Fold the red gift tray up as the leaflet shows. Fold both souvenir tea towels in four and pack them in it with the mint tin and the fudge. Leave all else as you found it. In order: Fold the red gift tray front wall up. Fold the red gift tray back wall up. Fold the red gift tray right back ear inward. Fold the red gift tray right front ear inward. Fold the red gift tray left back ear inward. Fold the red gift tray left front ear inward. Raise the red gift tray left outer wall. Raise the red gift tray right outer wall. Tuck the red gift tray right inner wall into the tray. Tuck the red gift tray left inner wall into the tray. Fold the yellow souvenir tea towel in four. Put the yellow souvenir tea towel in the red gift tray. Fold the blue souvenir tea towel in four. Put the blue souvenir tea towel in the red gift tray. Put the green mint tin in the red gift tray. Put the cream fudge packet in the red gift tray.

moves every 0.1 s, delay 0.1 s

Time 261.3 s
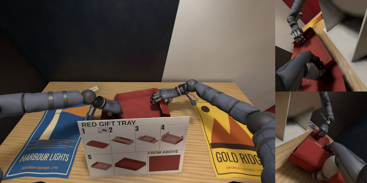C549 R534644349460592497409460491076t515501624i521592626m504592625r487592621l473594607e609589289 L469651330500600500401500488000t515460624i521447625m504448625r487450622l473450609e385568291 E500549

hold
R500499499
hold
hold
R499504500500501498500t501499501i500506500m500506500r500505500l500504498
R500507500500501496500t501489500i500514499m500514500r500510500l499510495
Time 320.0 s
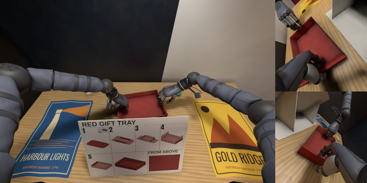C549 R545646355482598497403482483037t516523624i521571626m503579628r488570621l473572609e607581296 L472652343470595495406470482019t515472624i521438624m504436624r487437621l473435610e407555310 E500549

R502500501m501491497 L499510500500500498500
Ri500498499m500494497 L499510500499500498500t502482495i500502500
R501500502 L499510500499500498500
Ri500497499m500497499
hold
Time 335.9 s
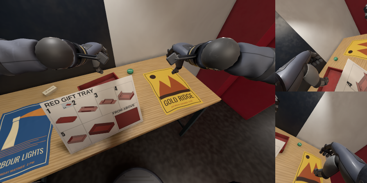C549 R538570350493593537484462591055t515512625i521582625m504582625r488582621l473584609e622545286 L464570351506593537484537409056t515489624i521418625m504418626r487418622l473416610e380531283 E500549

B500500418
R501500499 B500500417
B500500415
B500500415
B500500415
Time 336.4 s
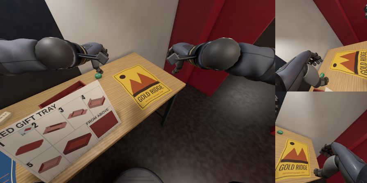C549 R538570350493593537484462591055t515512625i521582625m504582625r488582621l473584609e622545286 L464570351506593537484537409056t515489624i521418625m504418626r487418622l473416610e380531283 E500549

B500500417
B500500418
B500500420
B500500423
B500500427
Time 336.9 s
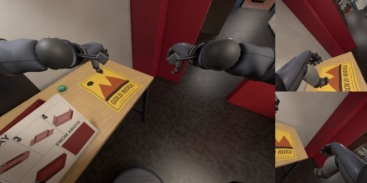C549 R538570350493593537484462591055t515512625i521582625m504582625r488582621l473584609e622545286 L464570351506593537484537409056t515489624i521418625m504418626r487418622l473416610e380530283 E500549

R499500500 B500500431
B500500435
B500500439
B500500445
B500500451
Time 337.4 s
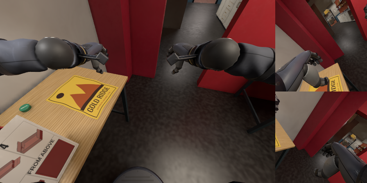C549 R538570350493593537484462591055t515512625i521582625m504582625r488582621l473584609e622545286 L464570351506593537484537409056t515489624i521418625m504418626r487418622l473416610e380530283 E500549

B500500457
B500500463
L499500499 B500500470
R499500500 B500500476
B500500483
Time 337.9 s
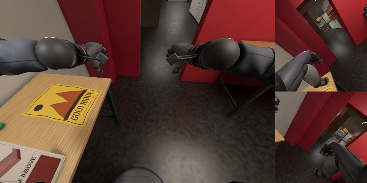C549 R538570350493593537484462591055t515512625i521582625m504582625r488582621l473584609e622546286 L463570351506593537484537409056t515489624i521418625m504418626r487418622l473416610e380531283 E500549

R498499500 L498500500 B500500491
B501500497
B506500500
B513500501
B521500501
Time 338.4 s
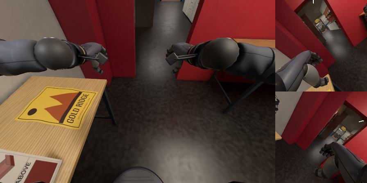C549 R537570351493593537484462591055t515512625i521582625m504582625r488582621l473584609e622545288 L463570351506593537484538409056t515489624i521418625m504418626r487418622l473416610e380531283 E500549

B528500500
B536500500
B543500500
B549500500
B554500500
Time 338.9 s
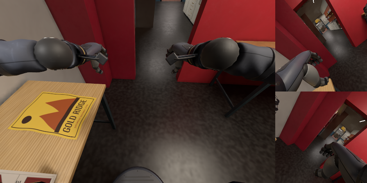C549 R537570351493593537484462591055t515512625i521582625m504582625r488582621l473584609e622545287 L463570351506593537484538409056t515489624i521418625m504418626r487418622l473416610e380531283 E500549

B559500501
B563500501
R500501501 B566500500
B569500500
B571500500
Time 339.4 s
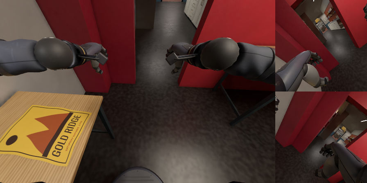C549 R537570351493593537484462591055t515512625i521582625m504582625r488582621l473584609e622545287 L463570351506593537484538409056t515489624i521418625m504418626r487418622l473416610e380531283 E500549

B572500500
B572500500
B571500500
B569500500
B567500501
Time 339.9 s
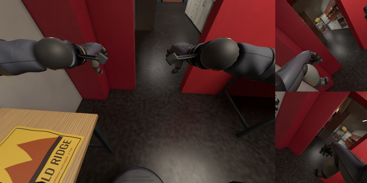C549 R537570350493593537484462591055t515512625i521582625m504582625r488582621l473584609e622545287 L463570351506593537484537409056t515489624i521418625m504418626r487418622l473416610e380531282 E500549

B564500501
B559500500
B554500500
B549500500
B543500500
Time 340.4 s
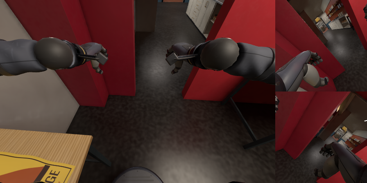C549 R537570350493593537484462591055t515512625i521582625m504582625r488582621l473584609e622545289 L463570351506593537484537409056t515489624i521418625m504418626r487418622l473416610e380531284 E500549

B536500500
B529500500
B522500500
B514500500
B507500500
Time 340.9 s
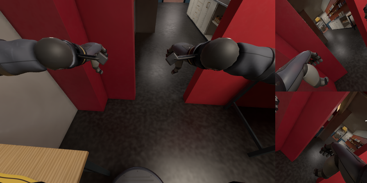C549 R537570350493593537484463591055t515512625i521582625m504582625r488582621l473584609e622545286 L463570351506593537484537409056t515489624i521418625m504418626r487418622l473416610e380531282 E500549

B502500503
B500500508
B499500515
B499500523
R498500501 B500500530
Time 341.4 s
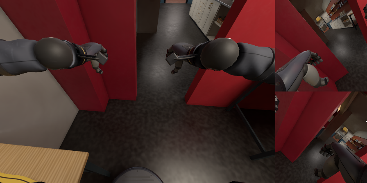C549 R537570351493593537484462591055t515512625i521582625m504582625r488582621l473584609e621545288 L463570351506593537484537409056t515489624i521418625m504418626r487418622l473416610e379531281 E500549

L498500500 B500500536
B500500541
B500500547
B500500553
B500500559
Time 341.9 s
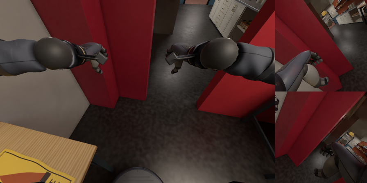C549 R537570351493593537484462591055t515512625i521582625m504582625r488582621l473584609e620545290 L463570351506593537484537409056t515489624i521418625m504418626r487418622l473416610e378531280 E500549

R499500500 L499500499 B500500564
B500500568
B500500572
B500500575
B500500578
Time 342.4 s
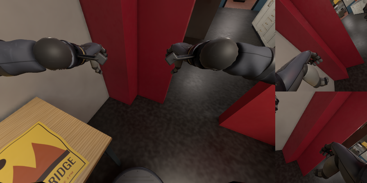C549 R537570351493593537484462591055t515512625i521582625m504582625r488582621l473584609e622545287 L463570351506593537484537409056t515489624i521418625m504418626r487418622l473416610e379531282 E500549

B500500580
R499500500 B500500583
B500500584
B500500585
B500500585
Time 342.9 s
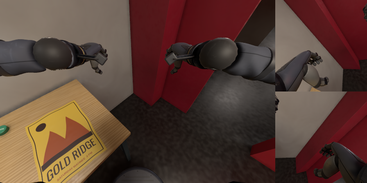C549 R537570351493593537484462591055t515512625i521582625m504582625r488582621l473584609e621545287 L463570351506593537484537409056t515489624i521418625m504418626r487418622l473416610e379531282 E500549

B500500585
B500500584
B500500582
B500500580
B500500578
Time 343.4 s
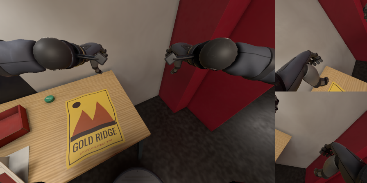C549 R537570351493593537484462591055t515512625i521582625m504582625r488582621l473584609e621545287 L463570351506593537484537409056t515489624i521418625m504418626r487418622l473416610e379531282 E500549

B500500575
B500500571
B500500566
B500500562
R501500499 B500500557
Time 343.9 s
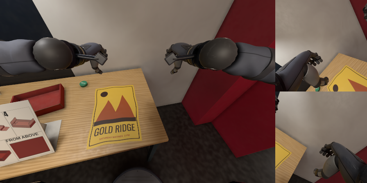C549 R537570351494593537484462591055t515512625i521582625m504582625r488582621l473584609e620545290 L463570351506593537484537409056t515489624i521418625m504418626r487418622l473416610e378531279 E500549

B500500551
B500500545
R501499500 L501499500 B500500540
B500500534
R501500500 L501500500 B500500527
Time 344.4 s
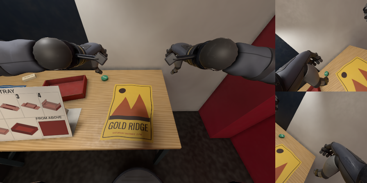C549 R537570351494593537484462591055t515512625i521582625m504582625r488582621l473584609e622545287 L463570351506593537484537409056t515489624i521418625m504418626r487418622l473416610e379531282 E500549

L501500500 B500500520
B500500513
R502500499 L501500500
L501500500
hold
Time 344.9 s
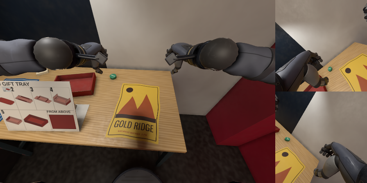C549 R537570351494593537484462591055t515512625i521582625m504582625r488582621l473584609e622545287 L463570351506593537484538409056t515489624i521418625m504418626r487418622l473416610e380531282 E500549

hold
hold
R499517500497501500500 L501517502498500500500
R498534499495503500500 L503535503495501501500
R498542500494504499500 L504543505494501501500
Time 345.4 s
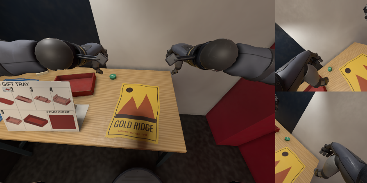C549 R537573350494593536485464592056t515512625i521582625m504582625r488582621l473584609e622547288 L463572351506593536484537408056t515489624i521418625m504418626r487418622l473416610e380532284 E500549

R497542501494504499500 L504542505494501501500e508512513
R497541500494503500500 L504541504494501501500e509510513
R498540499494503500500 L504540503494501501500
R498541498494503499500e493513507 L504541503494500501500
R497541499494504499500e493512508 L504542504494500501500
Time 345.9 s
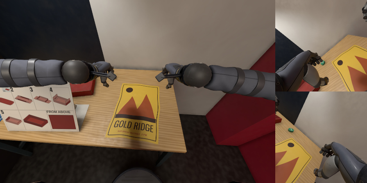C549 R536595350496597525491475596056t515512625i521582625m504582625r488582621l473584609e619556291 L465595353505597525482525405056t515489624i521418625m504418626r487418622l473416610e383539290 E500549

R497541500494504500500 L503541505494501501500
R498541500494503500500 L503541504494501501500
R498540500494503499500 L504541503495501501500e511516512
R498540499494504499500 L505541503495501501500e513513513
R498541499494504500500 L504541504494501501500e514516513
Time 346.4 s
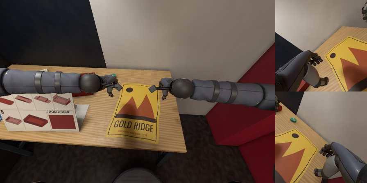C549 R535620349499599513498487599056t515512625i521582625m504582625r488582621l473584609e613566296 L468620355503599513480513403056t515489624i521418625m504418626r487418622l473416610e390549298 E500549

R498541500494503500500 L504541504494500501500
R498542500494503499500 L503541504494500501500
R498540499495503499500 L503540504495501501500
R498534499497502500500e491515503 L502535502497501501500e511516507
R500530500e494512501 L501530500e509515505
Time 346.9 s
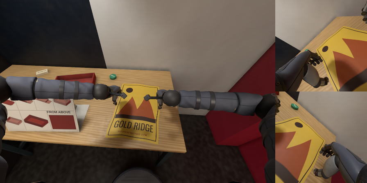C549 R534643348501600502504498600056t515512625i521582625m504582625r488582621l473584609e607576297 L470643356501600502478502402056t515489624i521418625m504418626r487418622l473416610e397560303 E500549

R500527500e495512500 L500526500e506516502
R500525499 L500525500e505516501
R500518499 L500518500
R500511500 L500511500
R500507500 L500507500
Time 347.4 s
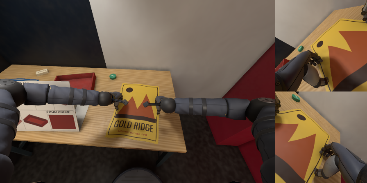C549 R534654348500600502504498600056t515512625i521582625m504582625r488582621l473584609e605580297 L469655356500600501478501402056t515489624i521418625m504418626r487418622l473416610e400566304 E500549

R500506500 L500506500
hold
L500502499
hold
Lt500499501
Rt501505500i500496500m500496500r500496500l500497500 Lt500495501i500504500m500505500r500504500l500503500
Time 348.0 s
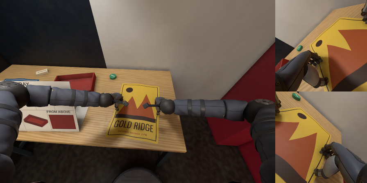C549 R533657349500600502504498600055t515512624i521582625m504582625r488582621l473584609e605582297 L470657357500600502479502402056t515489624i521418625m504418625r487418622l473416610e400567305 E500549

Ri500495500m500495500r500495500l500496500 Li500505500r500505500
Rt500505500i500495500m500495500r500495500 Li500505500m500505500r500505500l500503500
Rt500505500i500495500m500495500r500495500l500497500 Lt501495500i500505500m500505500r500505500l500503500
Ri500496500m500495500r500495500l500496500 Li500505500m500505500r500506500
Rt500504500i500496500m500495500r500495500 Li500505500m500505500r500506500l500503500
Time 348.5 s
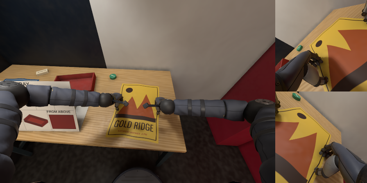C549 R533657349500600502504498600045t515516625i521575625m504575625r488576621l473580609e605582297 L470657357500600501478501402047t514487625i521424625m504425626r487424622l473420610e400567305 E500549

Rt500505500i500496500m500495500r500495500l500496500 Lt500495500i500505500m500506500r500506500l500503500
Rt500505500i500496500m500495500r500495500l500496500 Lt500495500i500505500m500506500r500506500
Rt500505500i500496500m500495500r500495500 Lt500494500i500505500m500506500r500506500l500503500
Rt500505500i500496500m500495500r500495500l500496500 Lt501494500i500505500m500506500r500506500l500503500
Rt500506500i500496500m500495500r500495500l500496500 Lt501493500i500505500m500506500r500506500l500503500
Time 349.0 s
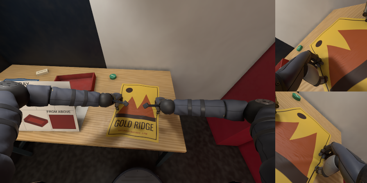C549 R533657348500600502504498600034t515520625i521569625m504568625r488568621l473574609e605582297 L470657357500600501478501402036t514484625i521432625m504433626r487433622l473424610e400567305 E500549

Rt500506499i500496500m500495500r500495500l500496500 Lt501493500i500505500m500506500r500506500l500503500
Rt500506499i500496500m500495500r500495500l500495500 Lt501492499i500505500m500506499r500506499l500503500
Rt500506500i500496500m500495500r500495500l500495500 Lt500492499i500505500m500506499r500506499l500503500
Ri500496500m500495500r500495500l500495500 Lt500492500i500505500m500506500r500506500l500504500
Rt500504500i500496500m500495500r500495500l500495500 Lt500494500i500505500r500505500l500505500
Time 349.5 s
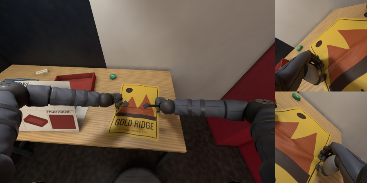C549 R533657348500600502504498600020t515527624i521563625m504560625r488561621l473567610e605582297 L470657357500600501478502402020t515476624i521440625m504442625r487442621l472429610e400567305 E500549

Rt500505500i500496500m500495500r500495500l500495500 Lt500494500i500505500m500505500r500505500l500505500
Rt500506500i500496500m500495500r500495500l500494500 Lt500493500i500506500m500505500r500506500l500506500
Ri500496500m500495500r500495500l500494500 Lt500493500i500506500m500506500r500505500l500506499
Rt501506500i500496500m500495500r500495500l500494500 Lt501493500i500506500m500505500r500505500l500506499
Rt500506500i500496500m500495500r500495500l500494500 Lt501492500i500506499m500505500l501506500
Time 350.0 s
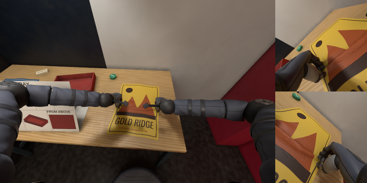C549 R533657349500600502504498600006t515534625i521557625m504552626r488553622l473557610e605582297 L470657357500600502478502402004t514468625i521448626m504450626r487451622l472438609e400567305 E500549

Rt500506500i500495500m500494500r500495500l500494500 Lt501492499i500505498l501505500
Rt500507499i500495500r500496500l500494500 Lt500492499l501505500
Rt500508499i500495500l500495499 Lt501490497i500505498m500503498l500510500
Rt501505499i500495499m500498499 Lt502480492i499510496m501506496
Rm500497499 Lt503470487i498515493m501509495
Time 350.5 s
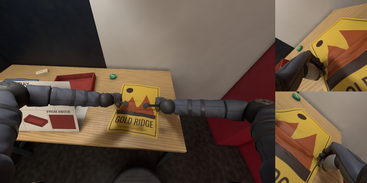C549 R533656349500600502504498600000t514536626i521552626m504549627r488547622l473550609e605581297 L470656357501600502478502402000t515465625i521451625m504452626r487453622l472447610e400567305 E500549

Rt502516495i499494498m501494497 Lt503469486i498516493
Rt503526489i498489495m501491495
Rt504534485i498484493m501490494
Li499517492
hold
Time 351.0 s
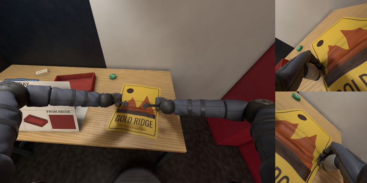C549 R533656349500600502504498600000t513539625i519551626m502548626r488547622l473549609e605582297 L470657357501600502478502402000t515463625i520451625m503455625r487453622l472451609e400567305 E500549

hold
R501496500 L498496500
R501489500 L498490500
R501480501 L499481500
R501474500 L500474500
R500472499e504485503 L500472500e496480499
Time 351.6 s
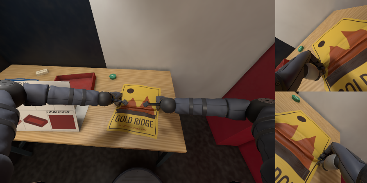C549 R534652348500600502504498600000t513539625i518552626m502548626r488547622l473549609e606580297 L470652356501600502478502402000t515462624i520451625m503455625r487453622l472451609e399565304 E500549

R500474500 L499474500e497481500
R500484500 L499484500
R500495500
L500500500
hold
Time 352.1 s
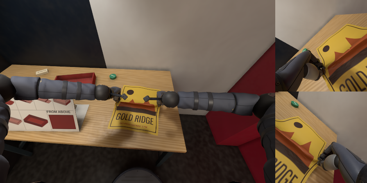C549 R534642348500600502504498600000t513539625i518552626m502548626r488547622l473549609e608574298 L470642356501600502479502402000t515462624i520451625m503455625r487453622l472451609e397558304 E500549

hold
R500489498 L500489499
R500479497 L500479498500501500500
R500474496500501500500 L500474498
R500475495 L500475497
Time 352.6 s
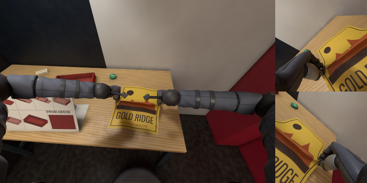C549 R533637348500600502504498600000t513539625i518552626m502548626r488547622l473549609e608572298 L470638356500600502478502402000t515462624i520451625m503455625r487453622l472451609e396556303 E500549

R500475497 L500475498500501500500e497483497
R500476497 L500475498e497480497
R500475497 L500475498500501500500e496483496
R500475495 L500475498
R499474496 L500474497500501500500
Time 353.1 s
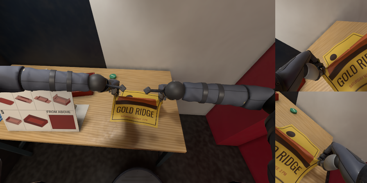C549 R533624346500600502505498600000t513539625i518552626m502548626r488547622l473549609e610567298 L470624355501600502477502403000t515462624i520451625m503455625r487453622l472451609e393547301 E500549

R499475496e500486502 L500475497
R500475497500501500500e500486502 L500475498500501500500
R500475497e501488501 L500475498499501500500
R500475496e500486501 L500475498
R500475496e502487500 L500475498500501500500
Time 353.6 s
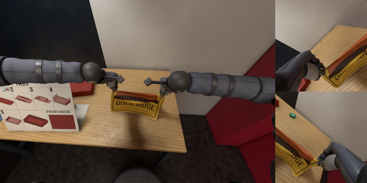C549 R533609344500600502506498600000t513539625i518552626m502548626r488547622l473549609e611558298 L470609354501600502475502403000t515462624i520451625m503455625r487453622l472451609e391538298 E500549

R500475496e501488500 L500475497
R500477497 L500476498500501500500
R500486498 L500485499
R500495499
hold
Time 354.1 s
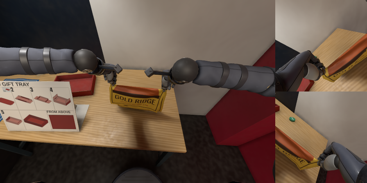C549 R533599342500600502506498600000t513539625i518552626m502548626r488547622l473549609e611554299 L470599353501600502474502404000t515462624i520451625m503455625r487453622l472451609e390534296 E500549

hold
hold
L500500499
hold
hold
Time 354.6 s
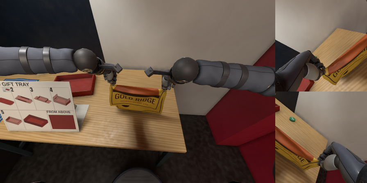C549 R533599342500600502506498600000t513539625i518552626m502548626r488547622l473549609e611554299 L470599353501600502474502404000t515462624i520451625m503455625r487453622l472451609e390534296 E500549

hold
hold
hold
hold
hold
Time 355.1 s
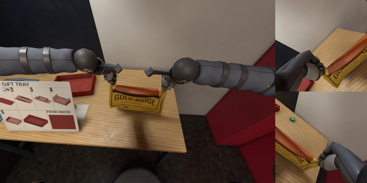C549 R533599342500600502506498600000t513539625i518552626m502548626r488547622l473549609e611554299 L470599353501600502474502404000t515462624i520451625m503455625r487453622l472451609e390534296 E500549

hold
hold
hold
hold
hold
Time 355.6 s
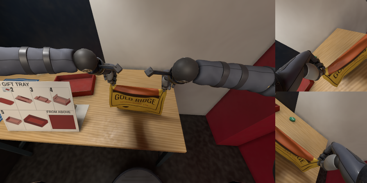C549 R533599342500600502506498600000t513539625i518552626m502548626r488547622l473549609e611554299 L470599353501600502474502404000t515462624i520451625m503455625r487453622l472451609e390534296 E500549

hold
hold
hold
hold
hold
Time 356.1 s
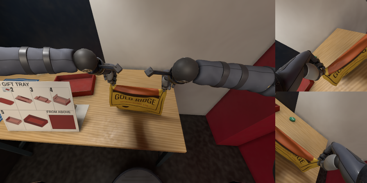C549 R533599342500600502506498600000t513539625i518552626m502548626r488547622l473549609e611554299 L470599353501600502474502404000t515462624i520451625m503455625r487453622l472451609e390534296 E500549

hold
hold
hold
R497498492501502500500 L499496496501503500500
R495497483502504500500 L497493492502507500500
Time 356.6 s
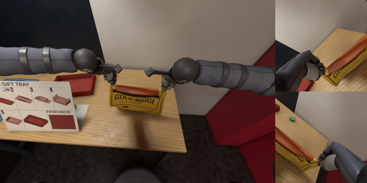C549 R533599342500600502506498600000t513539625i518552626m502548626r488547622l473549609e611554299 L470599352501600502473502404000t515462624i520451625m503455625r487453622l472451609e390534296 E500549

R494496479502504499500 L496491490502508500500
R493496479501503499500 L496491490502507499500
R493496480501503500500 L497492491502507499500
R494496480502504500500 L497492491501508499500
R494496480502504500500e489494509 L497492491501508499500e492495488
